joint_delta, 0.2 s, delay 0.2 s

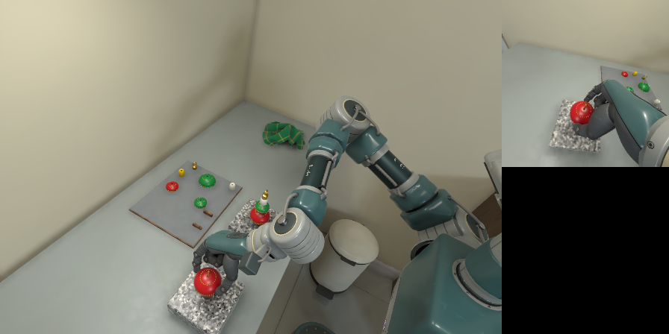R joints 112 9 -96 116 64 -75 128, 437 195 895, 4 42 -91, 100 -10 0, 33, tips 15 14 124, 15 78 125, 6 45 63, -10 42 56, -22 42 51. Torso joints 501. Camera 286 387 1429, 35 -66 -67, -81 -57 14

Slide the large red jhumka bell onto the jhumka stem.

R476490462510453513534485t500509499i501491499m500500500r499500501l501500500
